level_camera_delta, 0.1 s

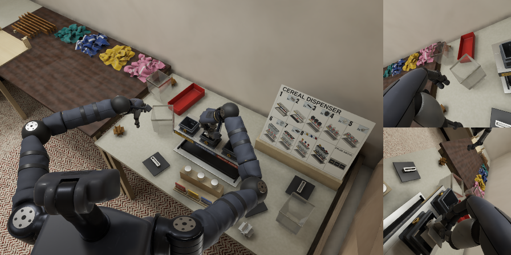R 31 1071 846, 14 97 22, -90 3 44, 0, tips 16 40 124, 24 55 124, 8 51 125, -10 43 56, -22 42 51. L -284 1029 887, 0 100 0, -16 0 -99, 77, tips 15 -1 124, 24 -92 126, 6 -93 126, -10 -40 66, -22 -39 59. Base. Camera 1337, -4 78 62, 100 5 0

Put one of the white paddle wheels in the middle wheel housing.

R501504499504496501500t500515494i499494498m498490494r500499500l500500500 L500500500t500500500i500500500m500500500r500499499l500500499 B500500500
